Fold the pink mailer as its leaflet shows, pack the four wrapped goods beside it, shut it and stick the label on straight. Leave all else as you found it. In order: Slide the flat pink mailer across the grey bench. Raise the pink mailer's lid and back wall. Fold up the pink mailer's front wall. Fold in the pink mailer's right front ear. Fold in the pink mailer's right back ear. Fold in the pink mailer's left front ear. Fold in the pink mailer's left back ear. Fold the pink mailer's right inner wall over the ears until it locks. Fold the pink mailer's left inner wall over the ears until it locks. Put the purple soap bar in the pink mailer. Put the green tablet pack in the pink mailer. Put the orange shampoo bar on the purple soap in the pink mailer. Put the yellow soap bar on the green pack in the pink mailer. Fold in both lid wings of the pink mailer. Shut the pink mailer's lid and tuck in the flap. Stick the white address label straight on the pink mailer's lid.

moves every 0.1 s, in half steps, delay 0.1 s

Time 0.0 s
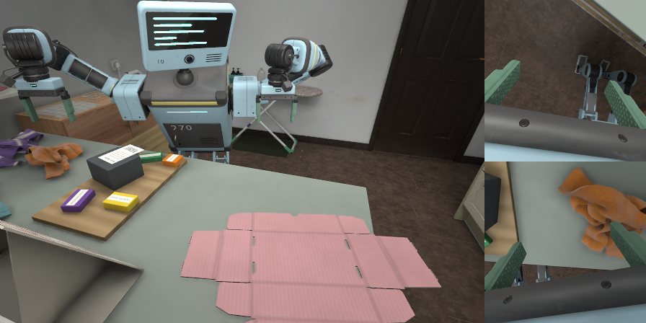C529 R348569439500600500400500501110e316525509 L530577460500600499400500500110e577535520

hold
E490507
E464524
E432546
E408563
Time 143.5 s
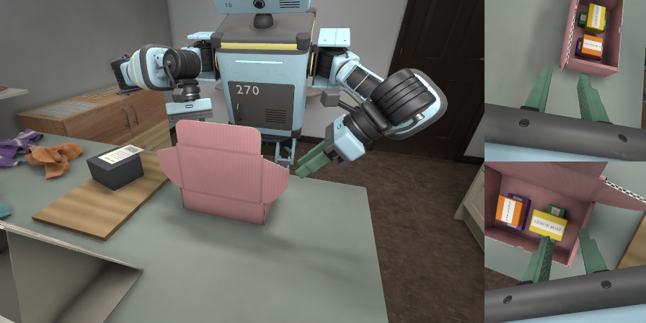C529 R467572398516595472406506466034e404535468 L531567362436575519529500596034e604550414

R463460494490438495500
R462466492490438495500
R458474485490438495500
R449478477488438495500
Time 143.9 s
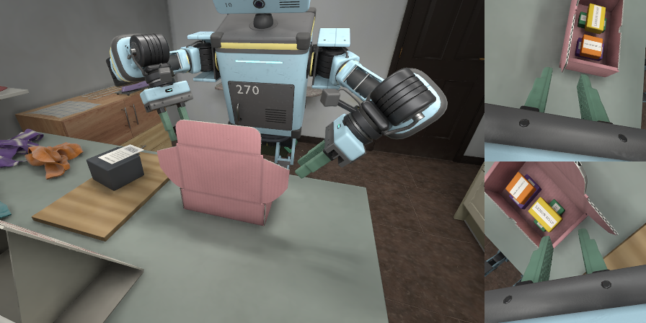C529 R459564396533592476432506427034e400535471 L531567362436575519529500596034e604550414

R443486469488438495500
R442492465490442495500
R463498475493464496500
R487498491
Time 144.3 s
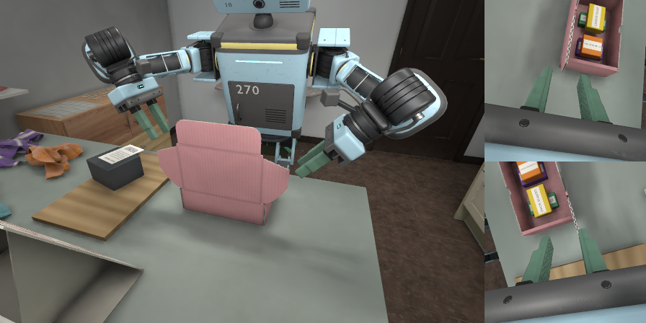C529 R447561390545588486468502405034e403535468 L531567362436575519529500596034e604550414

hold
hold
R520542490501498502497e510512491 L471534509500498500497
R538578480e517526487 L444566515502496499500
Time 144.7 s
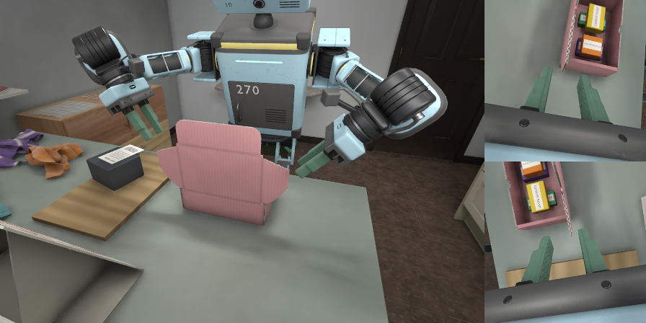C529 R446561390545588486470501405034e403535468 L531567362436575519530500596034e604550414

R539578484502508499497e510534493 L447568518502488499500
R525544494499522498500 L467536516498480501497
R517520508498530501497 L489514518496470501500
R510504514496536501500 L497502518497464503497
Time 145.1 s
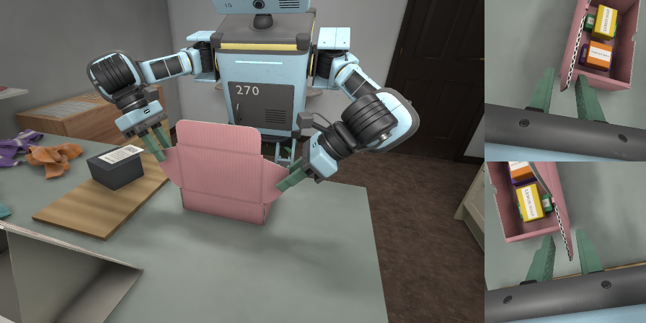C529 R454576387544588483461501408025e404542468 L521579365435575512519500598028e606559417

R506502513496538501497 L502500514497462503500
R505502511496538501500 L502502512499462502497
R507502510496538501497 L500502513499462502500
R509500510496538499500 L498500515497464503497
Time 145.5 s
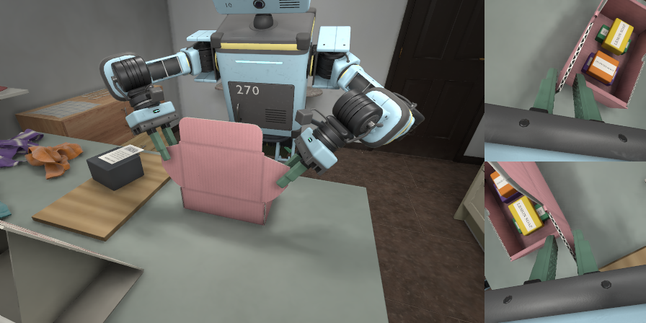C529 R455576389537588471440498420022e400542473 L521580368433574494494503600022e613562421

R509502510496538499497 L496500516497464503500
R510502512496538499500 L496502516497462503497
R510502512496538499497 L496502514497462503500
R511504509496538499500 L496502514495462506497
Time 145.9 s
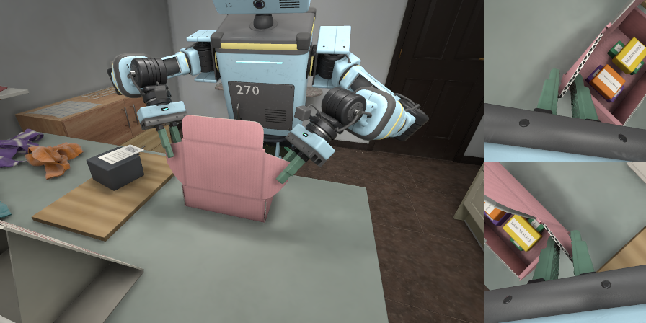C529 R457576392527587458420496440017e397543476 L521580371436572473466505594016e619564424

R511504509493538498497 L494502514495462506500
R513506509491538498500 L494504514494462508497e496516507
R513506509491538498497 L491504513494464508500
R515506508491538498500 L491504513494464508497
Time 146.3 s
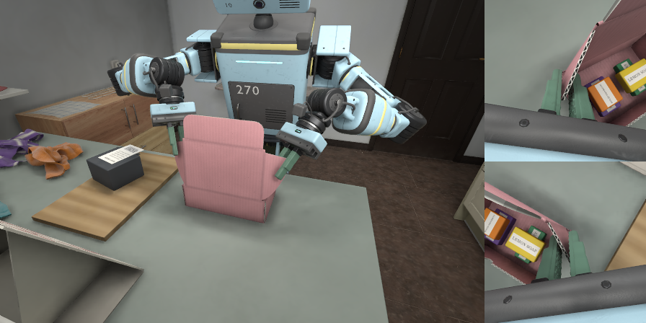C529 R459576394515584448407494465011e397544476 L520580374444568453441507581011e619567426

R512506507491536498497e512504486 L491504513494462508500
R511508507489538497500 L495504512494462508497
R511508507487536498500 L495506510492464509500
R509510508486536496500 L496508507491464511500
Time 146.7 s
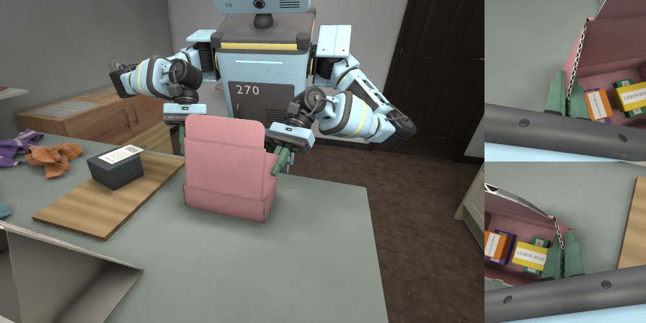C529 R462577396500580439401494492002e400545473 L518581377454562436422506562003e614574427

R511512507484536494500 L494508508491464511500
R511514507484536494500 L492508509489464514500
R512514507484534494500 L493510511489466514507
R511516509482530495500 L493512511489470512500
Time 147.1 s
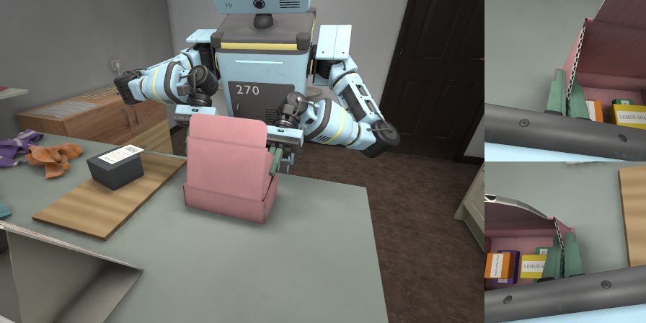C529 R465578398483571431402498522002e407551468 L517583380471550419406502535002e603585431

R510522512477520499500 L495516510481480512500e485528521
R508528514470512503500 L497520511474490512500e506524527
R509532516468506505500 L500524513470496511500e516526533
R509534516470502505500 L500522513472496510500e515524531
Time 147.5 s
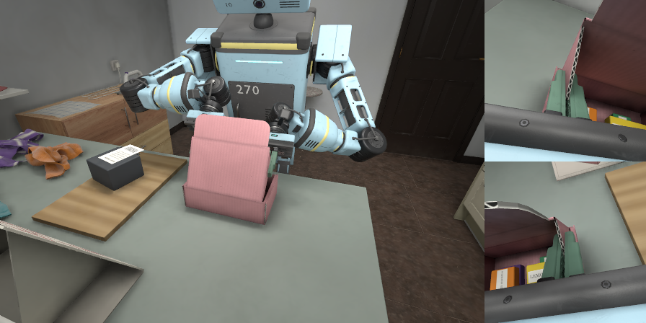C529 R467580400473557423406502535002e409556468 L516585382478534409403497522003e602589436

R505526511484500503500 L498516509485500505500e507514517
Le501504504
L496504499503502497500
R502514499506498498500
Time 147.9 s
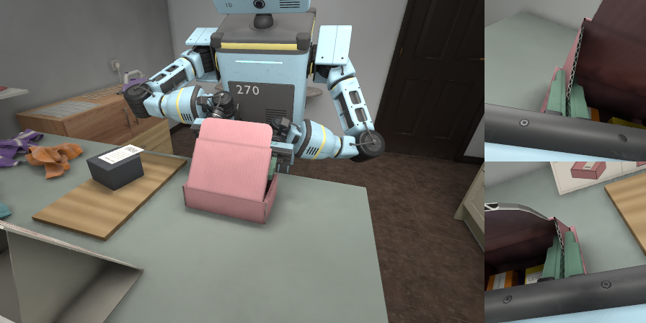C529 R468583403469542415407505536002e410561469 L517588384478518404402495521003e604593440

hold
hold
R502512501506498498516
R505508509506498498540
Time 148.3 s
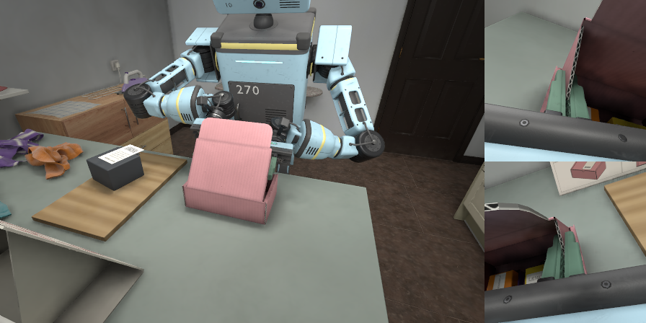C529 R468583403469542415407505536002e410561469 L517588384478518404402495521002e604593440

R518488526511492501540e500486494
R530458537512486507540e504468484
R542452537516478512540e512464476
R551462531519474515535e519466471
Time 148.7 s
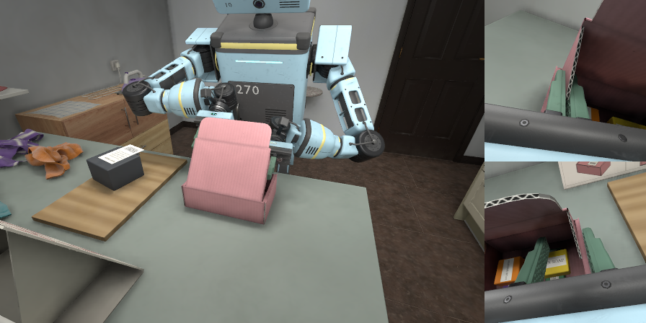C529 R474577409476548416404498527059e411556466 L516587384478519404403495522002e604593440

R556466527522472517500
R556462525522472517500
R556464525522472518500
R553464524522472517500e532444467
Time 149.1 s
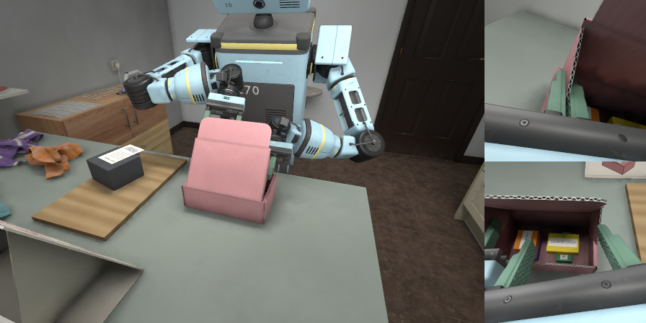C529 R486569415486559420402483505080e417549459 L516587384478519404403495522002e604593440

R549466519522472517500e525418472
R543468510522472517500e519404480
R536470502522472517500e516404489
R531470493522472517500e511422495
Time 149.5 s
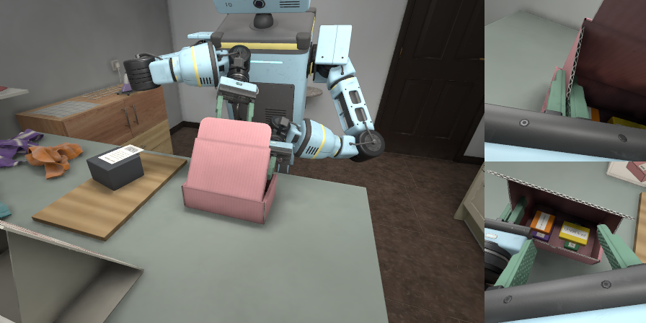C529 R495563418493568427405473484080e421535455 L516587384478519404403495522002e604593440

R524470482521472515500e512448498
R520472475521472515500
R513474465521472515500
R506476457520472517500
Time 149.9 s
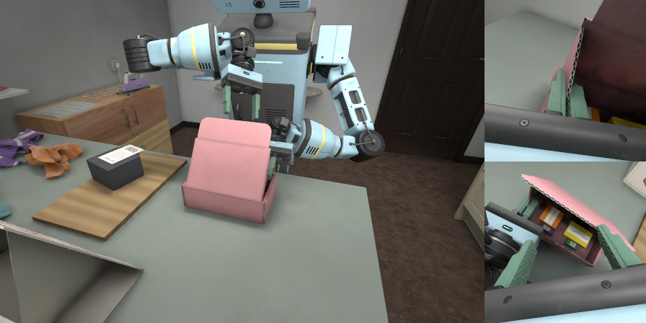C529 R500556414499578438415467460080e424522454 L516587384478519404403495522002e604593440

R502478449520472517500
R499478446519472515500
R497480447521472515500
R495484447522472517500
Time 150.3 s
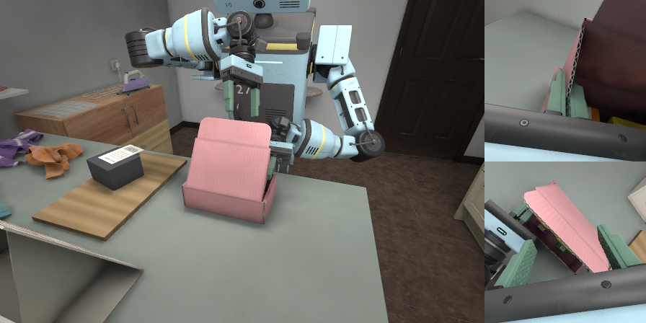C529 R500551401500588452432465436080e428517453 L516587384478519404403495522002e604593440

R496490453520472517500
R496496457520472517500
R494508464520472517500
R494518473520470517500
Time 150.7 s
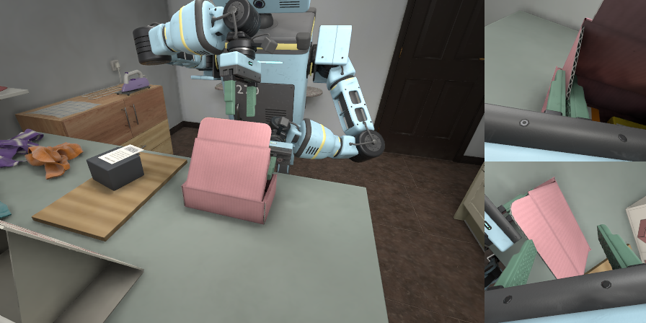C529 R499550393498594465448469420080e434515451 L516587384478519404403495522002e604593440

R492526481520470517500
R492530488517474516500
R496520493511484509500
hold
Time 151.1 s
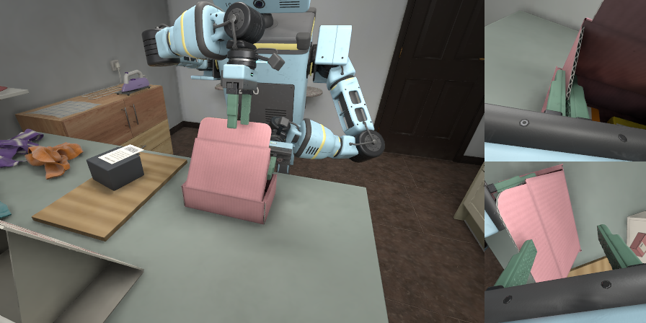C529 R497556389493597477469476408080e441516448 L516587384478519404403495522002e604593440

hold
R500500500
R500504500502500499500
R500514508515500495500
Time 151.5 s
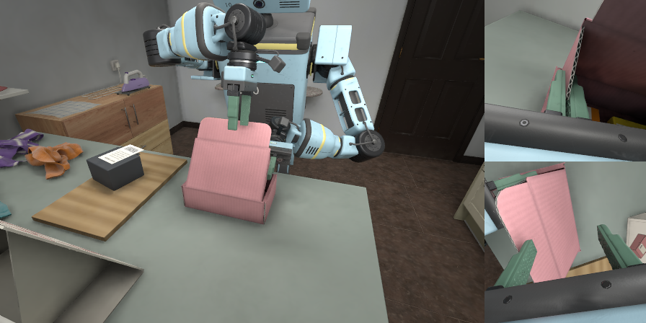C529 R497556389493597478470477407080e442517448 L516587384478519404403495522002e604593440

R503526518529502491500
R504536522534502488500e511520495
R507542523534500488500
R507548523535500490500
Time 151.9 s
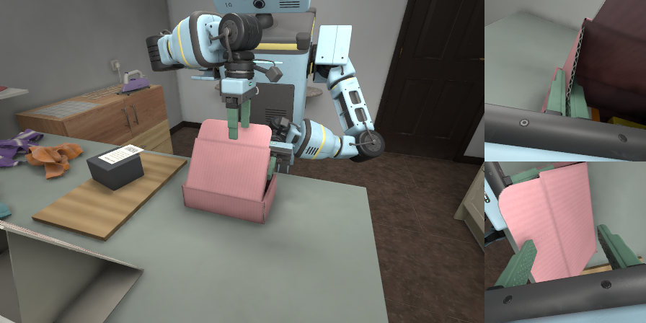C529 R498561393499600498468497405080e444520447 L516588384477518404403495522002e604593440

R506558521535500490500
R503568512529500491500
R500570500521498494500
R498550494512500497500
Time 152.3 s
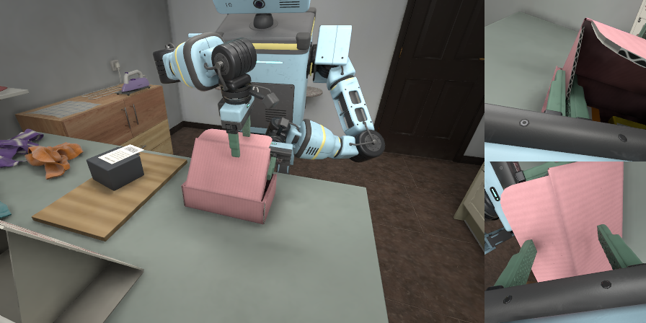C529 R499575396507597523470524408080e450530445 L516588384477518404403495522003e604593440

R498524494
hold
hold
hold
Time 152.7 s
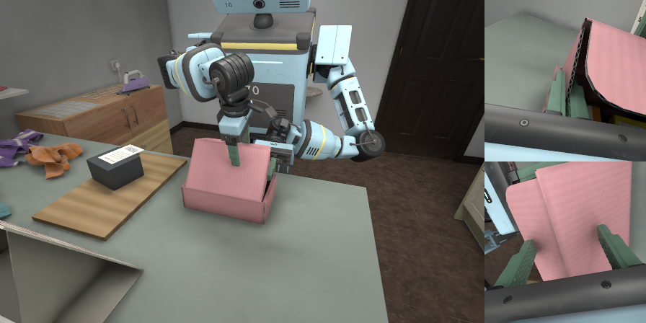C529 R499577396508596525470527409080e451531445 L516588384477518404403496522003e604593440

R500506500
R500506500496500501496
R498510501490500503500
R498516499485500506500
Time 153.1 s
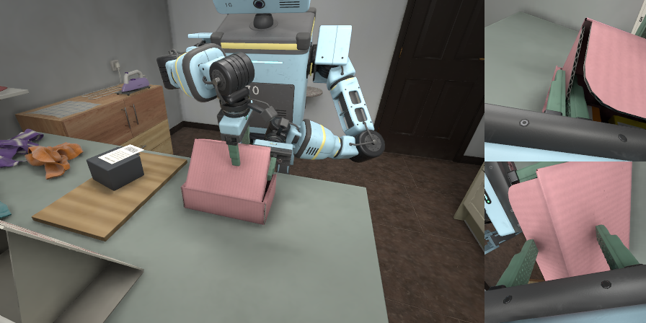C529 R499577396508597524470525408076e450531445 L516588384478518404403496522002e604593440

R497518497481498508500 L500502500
R496516495477500507491
R496514493470500511500
R495514491466500512490e467490508
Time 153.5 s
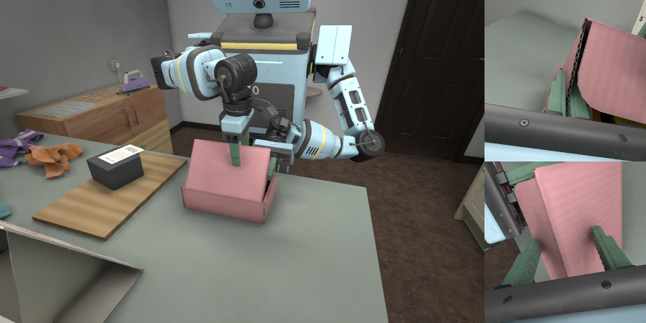C529 R499579395503599510469511405067e445532446 L516588384478519404403496522002e604593440

R494514487464500513489
R494512487462500513490
R494512485462500513487
R492510481462502511490
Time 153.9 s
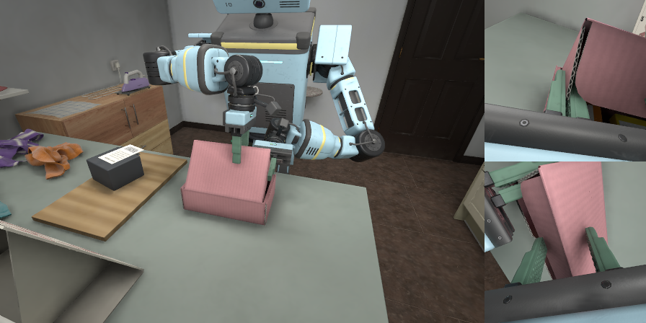C529 R498580394494598481471480406048e438529448 L516588384478518404402498522003e604593440

R493506483464502511490
R495502485465504510490
R499500490475504507490
R500498492484504503490
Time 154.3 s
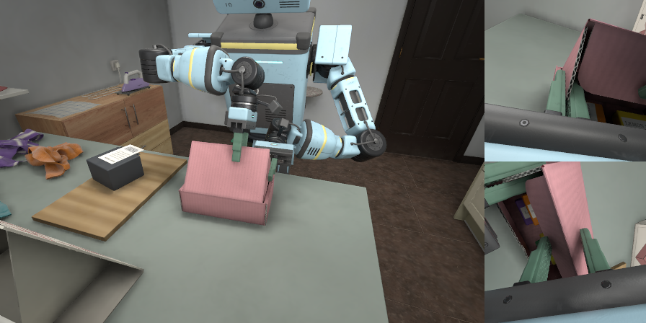C529 R497580392487591461474459413036e436528449 L517588383477519404403499523003e605592440

R499500496490504501490
R499500496496504499490
R499502498498502501490
hold
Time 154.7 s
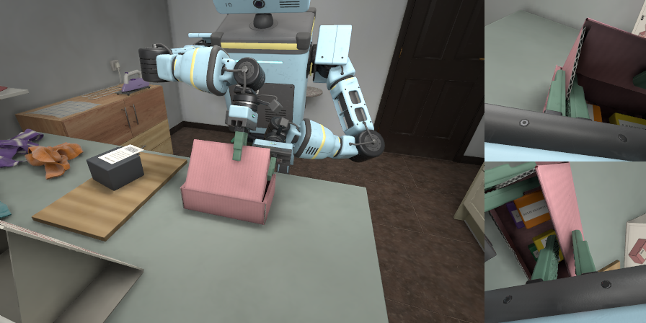C529 R497579391486589458472455415017e436527449 L516588384478520404402496522003e604593440

hold
L501500502502500499510
L503498512
L517488543
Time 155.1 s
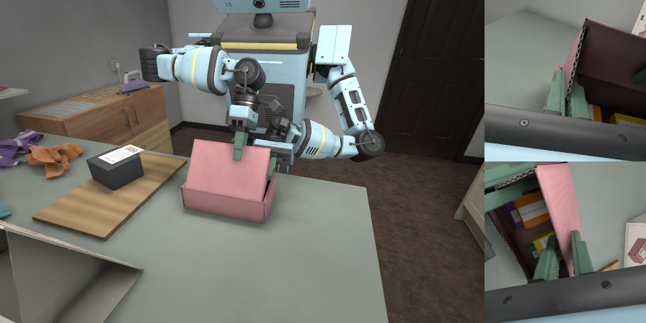C529 R497579391486589457473455415017e436527449 L516588385478520404402496522013e604593440

L533478569e526506517
R502510508500498500500 L558470554502502499500e552488512
R505514515496494501504 L575464519504504499500e576468504
R504524522490496503500e490502503 L565472495508510493500e580450495
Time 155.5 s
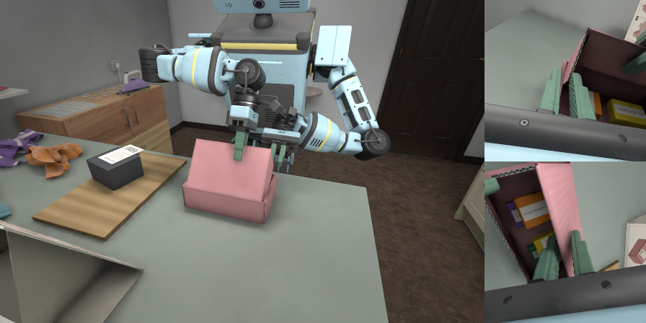C529 R498580392486589456474454415018e436528449 L525583395477521405403496523013e610593443

R507532525485498505506 L540486486515520487500
R506536525485500505500 L519494480519524486500
R506538525490500503507 L512498478521526485500
R504534522502500499500 L510500478520528484500
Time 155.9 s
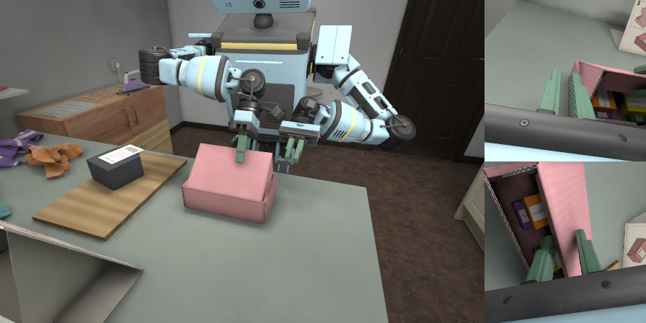C529 R499586398484583447476444421035e434530449 L534580392464536414408501539013e628578440

R505526517512498497509 L510500478522528483500
R503518512512498497500 L510502478522528483500
R502512506508500498500 L513502480523528485500
L513502481523528485500
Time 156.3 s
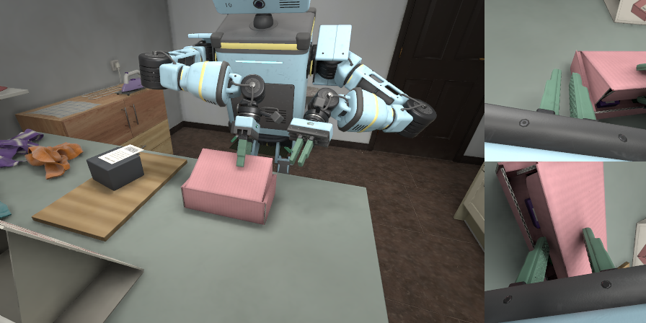C529 R500590400486586451476449418045e434532449 L536580387455552427417504555013e635567438

L513500480522528483500
L513500480522528483500
L513500481523528485500
L514500483523528485500
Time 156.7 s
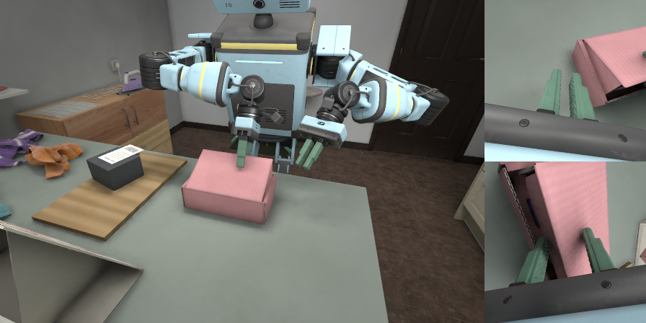C529 R500590400486587452475450417045e434532449 L539579382448570450432502573013e639555435

L514500483522528483500
L515498481522528483500
L515498481522528483500
L516498483522528483500
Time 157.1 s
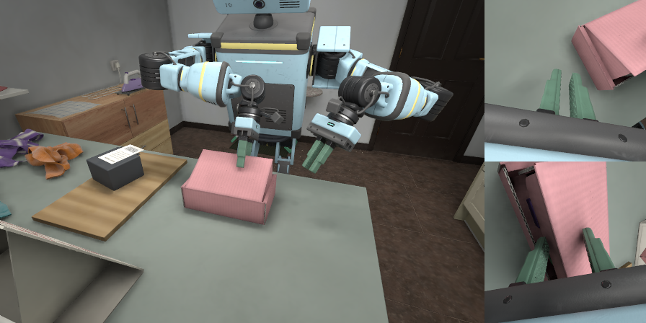C529 R500590400486587452475450417045e434532449 L543579378450582473449496586013e635551431

L514498485521526485500
L510500491514518490500
hold
hold
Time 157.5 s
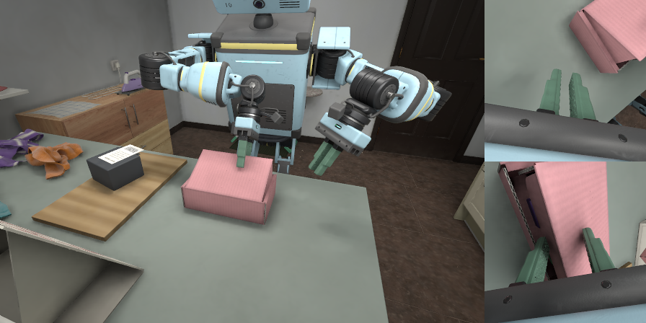C529 R500590400486587452475450417045e434532449 L545578377453588489460490591013e630550427

hold
R507506517513502496508 L499500498
R513510530527504492500
R512516528533502490500
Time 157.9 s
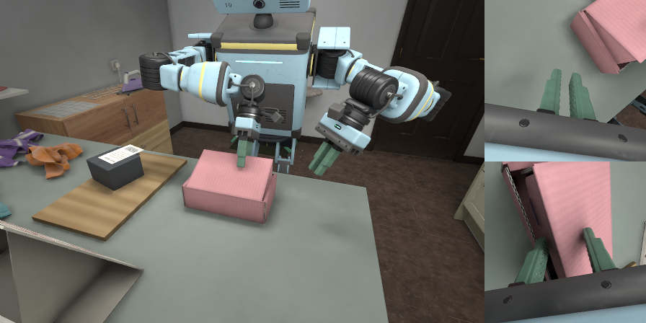C529 R501591403487590458473456414052e434533449 L544578377453588489460490591013e630550427

R507520517533500490500
R503526510529500491500 L500500500
R502530506521500494500
R501532504519500494500
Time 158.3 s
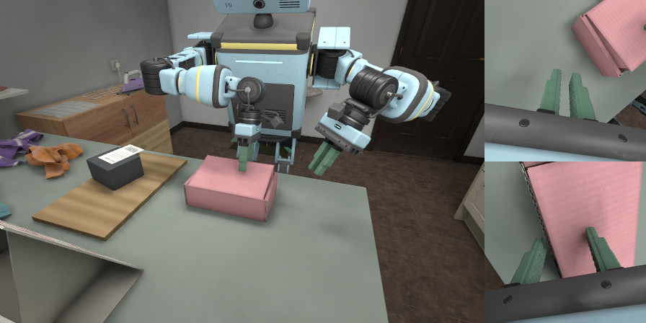C529 R502595406493597478470477407053e435536449 L544578377453588488460490591013e630550427

R501530502517500495500
R501520502512500497500
R501510502
hold
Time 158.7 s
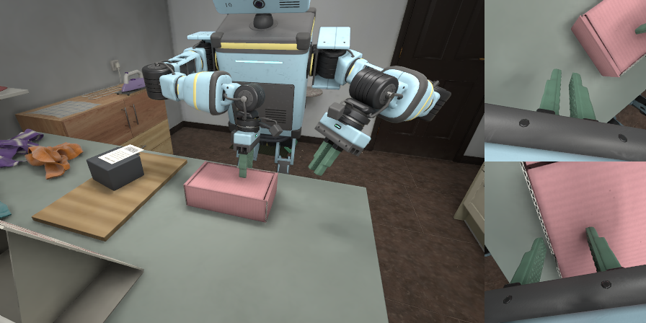C529 R502598406496599487470486406053e436540449 L544578377453588488460491591013e630550427

hold
R501496502e500490500
R496478501502500499479
R484452503497502503500
R465438508492504507500
